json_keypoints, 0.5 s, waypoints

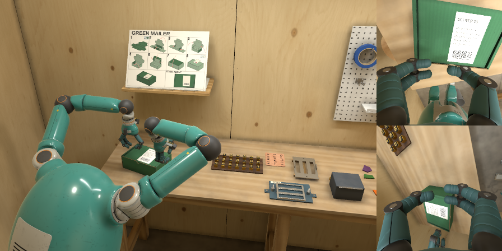R 476 -109 987, 43 2 -90, -90 -3 -43, 16, tips 0 -17 129, 12 16 131, -12 16 131. L 492 121 952, 6 0 -100, 10 -100 1, 26, tips 0 22 129, 12 -22 131, -12 -21 131. Base. Camera -598 -903 1863, 74 47 -47, 53 -85 -2
{"right": {"points": [424.2, -111.1, 1095.2, 492.1, -108.7, 994.6, 459.3, -109.7, 979.0], "thumb": [0.0, -17.4, 129.1], "index": [11.5, 16.0, 130.9], "middle": [-11.5, 16.2, 130.7]}, "left": {"points": [484.6, 121.3, 1072.1, 494.2, 98.2, 952.5, 489.6, 144.4, 952.2], "thumb": [0.0, 22.4, 129.4], "index": [11.5, -21.7, 130.7], "middle": [-11.5, -20.6, 130.6]}, "base": [0.0, 0.0, 0.000]}

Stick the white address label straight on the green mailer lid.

{"right": {"points": [423.9, -110.8, 1095.2, 492.0, -108.4, 994.7, 458.9, -109.4, 979.0], "thumb": [0.0, -17.3, 130.1], "index": [11.5, 16.7, 131.0], "middle": [-11.5, 17.2, 130.9]}, "left": {"points": [460.1, 223.2, 1099.0, 484.7, 204.1, 980.8, 474.7, 249.5, 980.5], "thumb": [0.0, 22.3, 129.7], "index": [11.5, -21.7, 131.0], "middle": [-11.5, -20.5, 130.7]}, "base": [0.0, -0.1, 0.000]}
